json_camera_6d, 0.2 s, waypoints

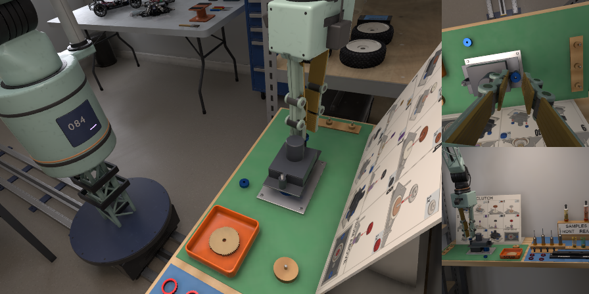R 170 -47 579, 13 77 62, 75 -49 45, 29. Camera 475, -15 -75 -65
{"arm": {"position": [0.170, -0.047, 0.579], "rotation": [-0.653, -0.404, 0.640, 0.746, -0.490, 0.451], "gripper": 0.029}}

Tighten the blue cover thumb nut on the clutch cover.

{"arm": {"position": [0.170, -0.047, 0.578], "rotation": [-0.869, -0.212, 0.448, 0.477, -0.604, 0.638], "gripper": 0.029}}
